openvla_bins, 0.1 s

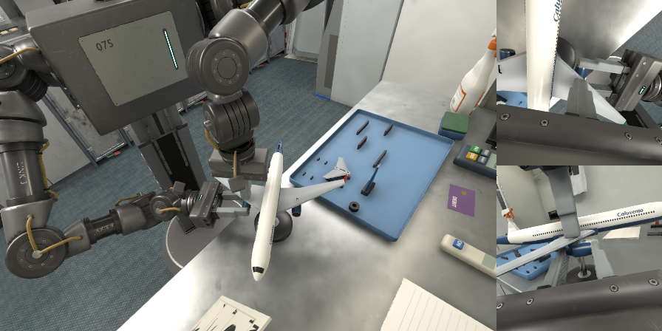R -6 89 591, 95 -4 -32, -20 70 -68, 35. L -6 61 566, 11 69 72, -97 -7 22, 0. Base. Camera 574, -11 -69 -72

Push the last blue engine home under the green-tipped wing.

128 131 131 128 128 128 0 128 125 125 128 128 128 0 128 128 128
